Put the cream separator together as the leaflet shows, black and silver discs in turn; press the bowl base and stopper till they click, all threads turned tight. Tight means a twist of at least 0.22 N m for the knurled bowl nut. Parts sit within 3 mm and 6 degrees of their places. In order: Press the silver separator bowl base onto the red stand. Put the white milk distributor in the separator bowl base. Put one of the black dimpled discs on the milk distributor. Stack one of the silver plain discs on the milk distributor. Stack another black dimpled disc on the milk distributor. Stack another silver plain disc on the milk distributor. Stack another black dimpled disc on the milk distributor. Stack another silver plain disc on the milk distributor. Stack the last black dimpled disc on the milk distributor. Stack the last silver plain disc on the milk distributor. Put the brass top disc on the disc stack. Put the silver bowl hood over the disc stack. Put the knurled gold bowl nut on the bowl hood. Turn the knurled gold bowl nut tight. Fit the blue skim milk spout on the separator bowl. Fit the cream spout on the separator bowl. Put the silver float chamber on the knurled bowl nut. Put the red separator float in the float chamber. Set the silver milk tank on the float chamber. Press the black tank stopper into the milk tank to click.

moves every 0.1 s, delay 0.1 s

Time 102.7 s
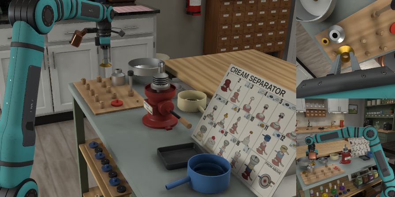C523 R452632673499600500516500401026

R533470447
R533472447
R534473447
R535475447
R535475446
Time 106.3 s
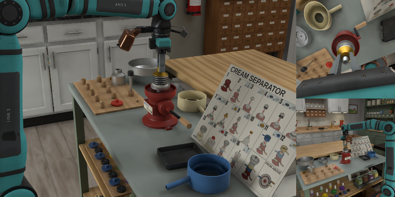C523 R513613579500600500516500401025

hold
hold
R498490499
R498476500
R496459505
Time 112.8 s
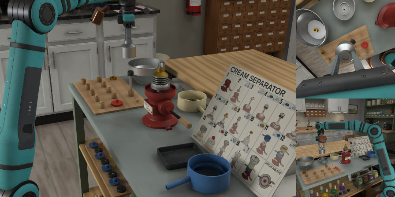C523 R481602650499600500516500401036

R526469443
R526471442
R526473441
R527476441
R528478440
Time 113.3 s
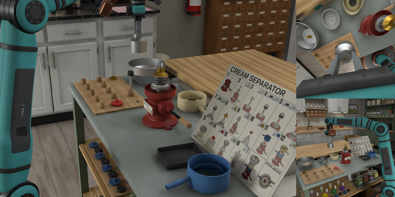C523 R492589625499600500516500401036

R528480440
R528483439
R528486438
R528492437
R528498438
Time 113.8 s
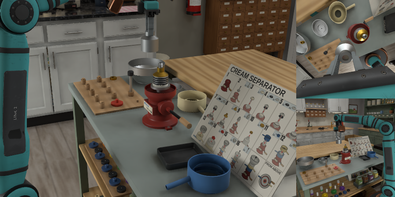C523 R504582599499600500516500401036

R525510445
R521520455
R513525472
R506523486
R501514495
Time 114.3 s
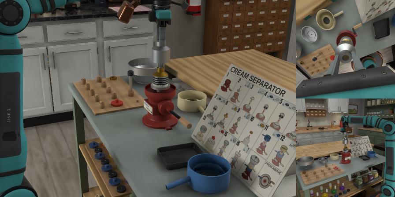C523 R513589579499600500516500401036

hold
hold
hold
R498509500
R498520500
R498531500
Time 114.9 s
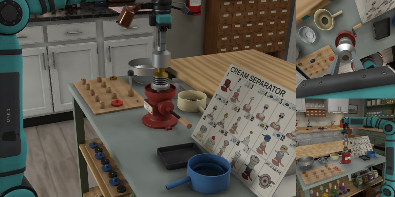C523 R513592579500600500516500401036

R499533499
R499531499
R499526499
R499521499
R499518499
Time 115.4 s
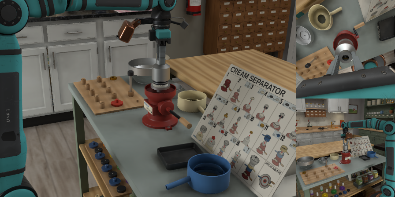C523 R513606579500600500516500401036

R499512498
hold
R499499499
hold
hold
R499499499500500500520
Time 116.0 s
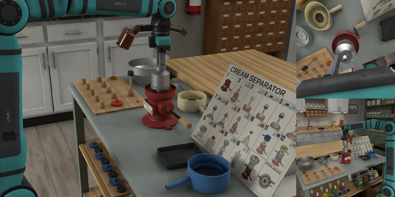C523 R513611579500600500516500401036

hold
hold
hold
R499490500
R498475502
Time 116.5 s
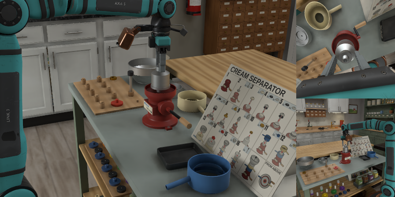C523 R513611579500600500516500401056

R494460511
R488451523
R481456538500500500496
R475466550
R472480558
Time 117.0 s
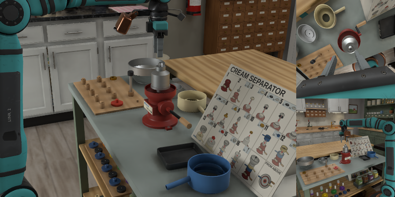C523 R510596586500600500516500401053

R470491562
R469500563
R469506563
R469511562
R470515562
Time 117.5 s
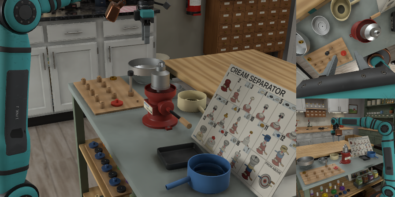C523 R498592612500600499516499401052

R470518561
R470520560
R470523560
R471525559
R471528558
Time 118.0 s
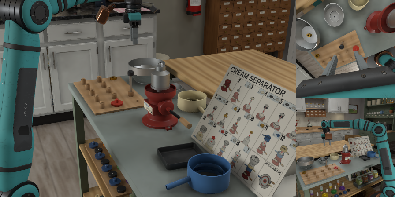C523 R486600639500600499516499401052

R472529557
R472530557
R473532556
R473534555
R473536553
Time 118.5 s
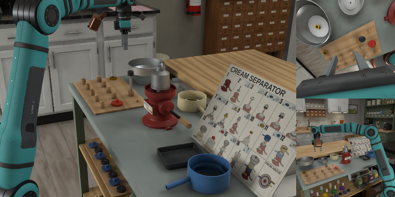C523 R474613665500600499516499401052

R474539551
R475541550
R477544547
R478547545
R481549538
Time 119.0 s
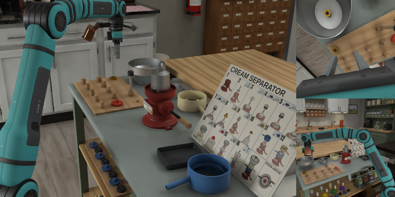C523 R464631688500600499516499401052

R484551530
R489545519
R494535510
R498521503
hold
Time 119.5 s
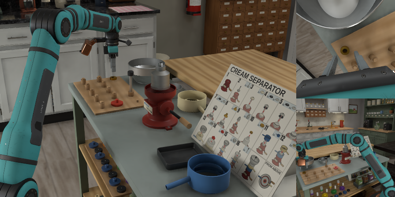C523 R458652700500600499516499401052

R499502499
hold
hold
R500508499
R499517499
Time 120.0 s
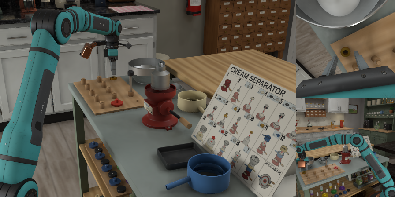C523 R458654700500600500516500401052

R499523499
R499520499
R500511499
hold
hold
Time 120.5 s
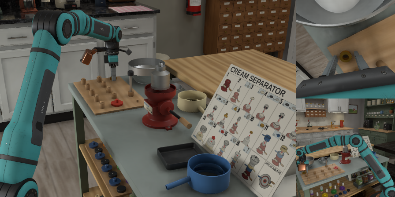C523 R458663700500600500516500401052

R499498499501500500460
R499498499500500500460
R499498499500500500460
R499498499500500499490
R499498499500500499490
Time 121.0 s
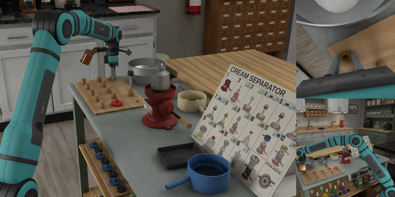C523 R458663700499600500516500401034

R499498499500500500490
hold
hold
hold
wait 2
R500486498
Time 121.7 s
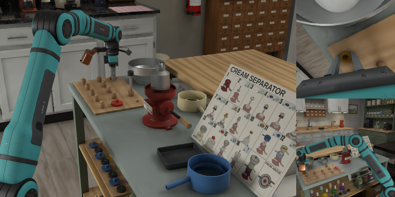C523 R457663700500600500516500401034

R502473495
R507458484
R512452472
R518452460
R521455454
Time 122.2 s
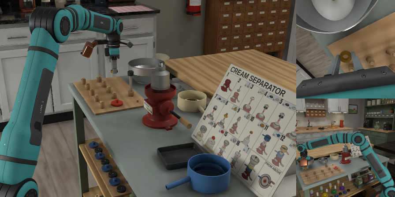C523 R460650695499600500516500401034

R523460450
R524463448
R524465447500500499500
R524466446
R524468445
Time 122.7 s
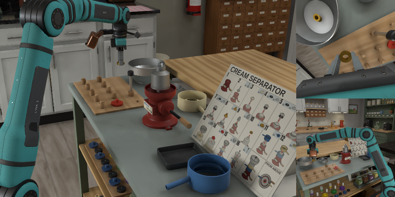C523 R470633673500600500516500401034

R525469444
R526470444
R525471444
R525472444
R525473443
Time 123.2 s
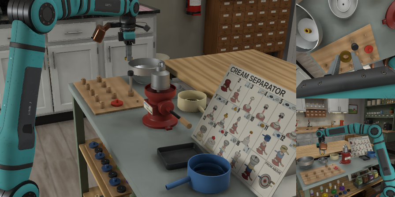C523 R481621649500600501516501401034

R526473443
R526474443
R526475443
R526476442
R527476442
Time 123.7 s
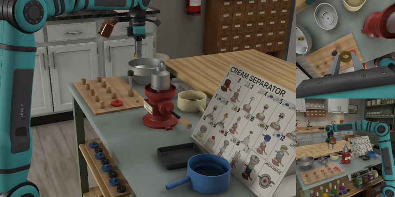C523 R492610625500600501516501401034

R527477441
R527479441
R527480441
R527482441
R527485442
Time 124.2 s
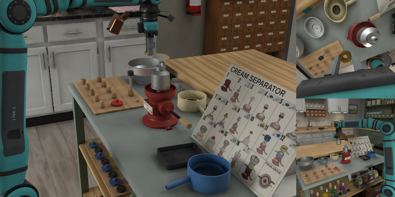C523 R504601599500600501516501401034

R525491446
R521498454
R514505469
R507511483
R502510494
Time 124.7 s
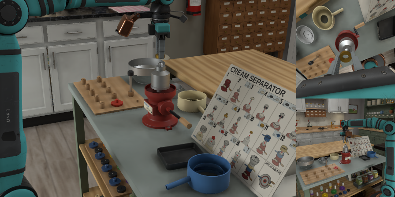C523 R513600580500600500516500401034

hold
hold
hold
R499504499501500501500
R498508499501500502500
R498511499
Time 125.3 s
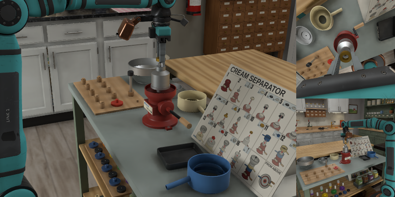C523 R513602579500600500516500401034

R498510499500502502500
R499506499500514501500
R499502499500528501500
R499502499499546501500
R499502499499559501500
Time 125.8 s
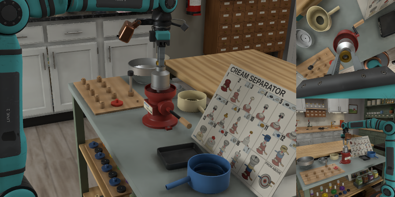C523 R513606579498600501508501400034

R499502499499566501500
R499502499499569501500
R499501499498569501500
R499501499498569501500
R500501500498569501500
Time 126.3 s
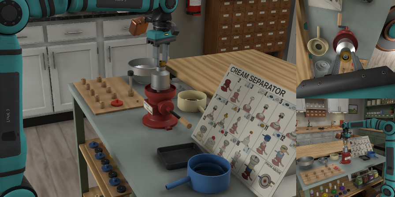C523 R513606579498600501420499440034

R500501500498569500500
R500501500498569500500
R500501500498569500500
R500501500499569500500
R500501499499569500500
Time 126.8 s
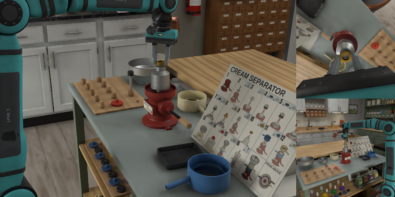C523 R513606579498600501408498538034

R501501499499569500500
R501501499499569501500
R501501499498569501500
R501501499498569500500
R500500499498569500500
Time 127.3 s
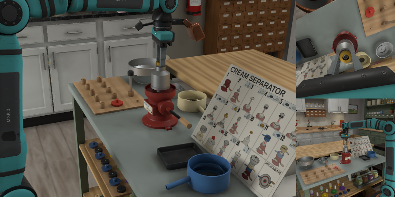C523 R513606579497600501486498599034

R499500498498569500500
R499500498498569501500
R499500498498569501500
R499500498498569501500
R499500499497569501500
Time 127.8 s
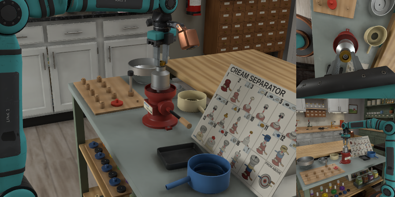C523 R513606579498600502578500562033

R499500499497569502500
R499500499498567502500
R499500499499562502500
R499500499499554502500
R500500499499540502500
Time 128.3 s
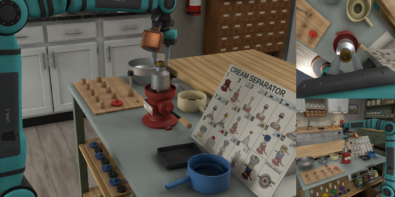C523 R513606579499600501594501467033

R500500499500527502500
R500500499500514501500
R500499499500507501500
hold
hold
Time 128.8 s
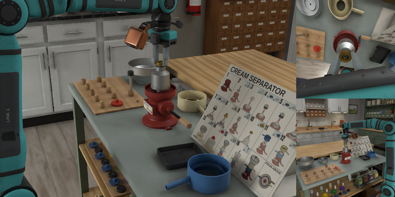C523 R513607579499600501574501432033

hold
R500500499501500501513
hold
hold
R499498499500500500500
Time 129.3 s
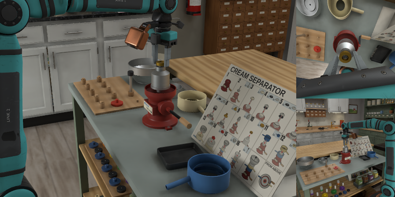C523 R513607579498600501573502432046

R499498499500492499500
R499498500500478499500
R499498500501461499500
R499498500501446500500
R500498499502437500500
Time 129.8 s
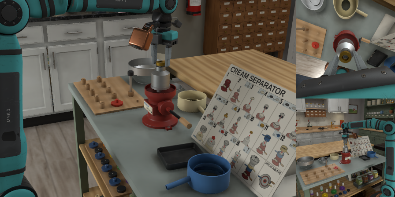C523 R513607579498600501582502443046

R500499499502433499500
R499499499502433499500
R498499499502433499500
R499498499501432499500
R499498499502432498500
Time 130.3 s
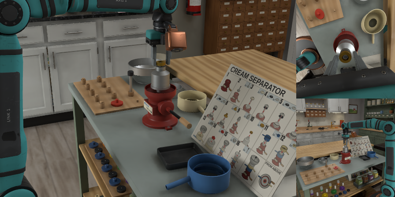C523 R513607579497600501590502543046

R499498499502432498500
R499499499502432499500
R499499499502432499500
R500499499502432499500
R499498498502433499500
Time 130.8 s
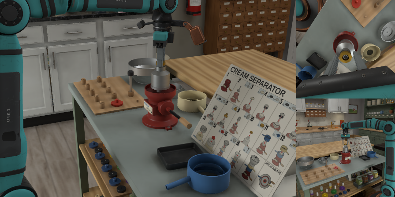C523 R513607579497600501509500600046

R499498498502433499500
R499499499502433499500
R500499499502432499500
R500499499502432499500
R500499499502432500500
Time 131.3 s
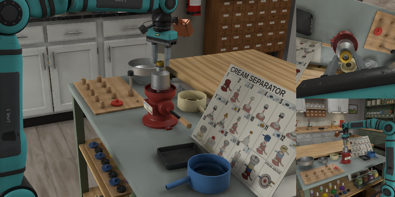C523 R513607579498600501419498559046

R499499499502432500500
R499499499501432500500
R499498499501432499500
R499498499501433499500
R499499499502433500500
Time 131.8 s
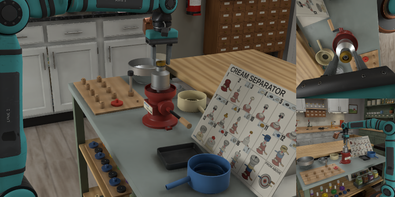C523 R513607579498600501408499461046

R499499499501433500500
R500499499501432500500
R500499499501434500500
R500499499501440500500
R499499499501450500500
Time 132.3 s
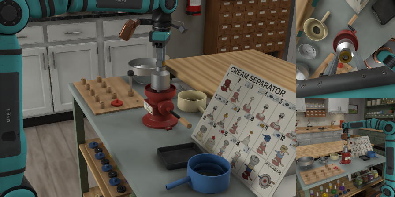C523 R513607579498600501486501401046

R499498499501463499500
R499498499500477500460
R499498499500489500460
R499499499500496500460
R499499499500499500490
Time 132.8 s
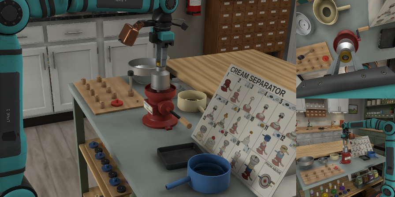C523 R513606579497600501539502408034

R500499499500506500490
R500499499499519500490
R500499499499536500500
R500499499499551500500
R499499499499562500500
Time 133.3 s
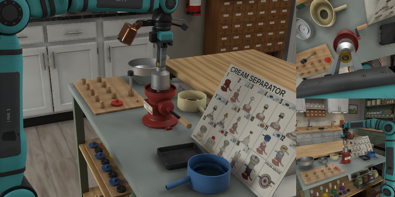C523 R513606579498600501522501402034

R499499499499567500500
R499499499499568500500
R499499499499568501500
R499499499499568501500
R499499499498568501500
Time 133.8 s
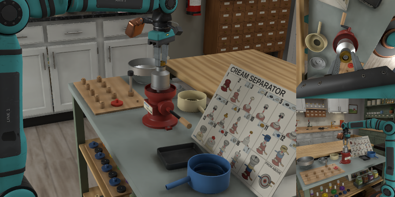C523 R513607579498600501431499427033

R499499499498568501500
R500499499498568501500
R500499499498568501500
R500499499499567501500
R500499500499567501500
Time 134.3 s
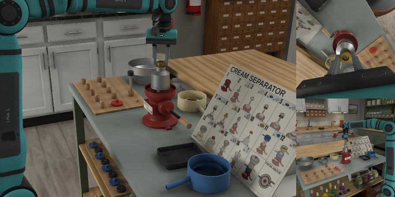C523 R513607579498600501401498512033

R500499500499568501500
R500499499499568501500
R500499499499568501500
R500499499499568501500
R500499499498568501500
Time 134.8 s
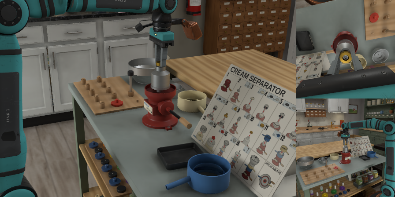C523 R513607579498600501468498595033

R500499499498568501500
R500499499498568501500
R500499499498568501500
R500499498497568501500
R500499498497567501500
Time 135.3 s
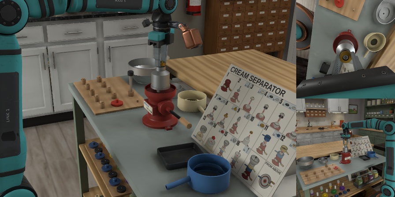C523 R513607579498600502565499576033

R500499498497567502500
R500499498498568502500
R500499498498567502500
R500499498498561502500
R500499498499553502500
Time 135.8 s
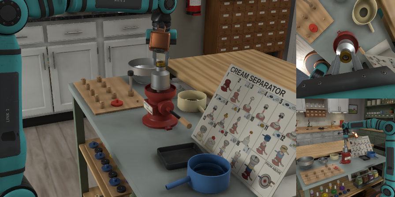C523 R513607579499600502599501483033

R500499498499539502500
R499499498500527502500
hold
R499499498500506501500
R499499499500501501500
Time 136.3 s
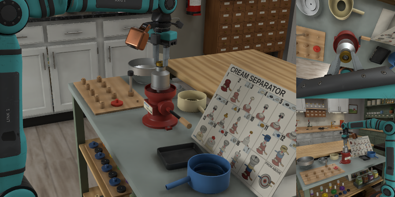C523 R513607579499600501574501432033

hold
hold
R500499498500499501513
hold
hold
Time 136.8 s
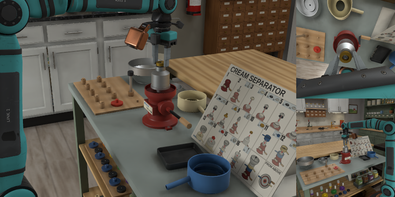C523 R513607579498600501573501432046

hold
R498498499501497500500
R499498499501485500500
R499498499501469500500
R499499499501451500500
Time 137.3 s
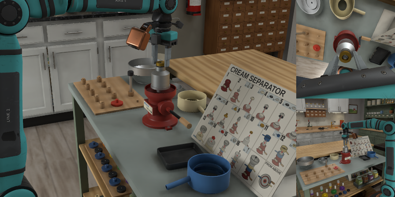C523 R513607579498600501579502439046

R499499500501440499500
R499499499502434499500
R499499499502432499500
R499499499502432499500
R499499499501432499500
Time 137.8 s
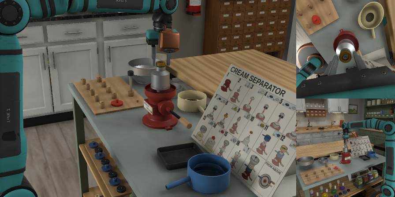C523 R513607579497600501596502526046

R499498499502432498500
R499498499502432498500
R499498499502433499500
R499499499502433499500
R500499499502433499500
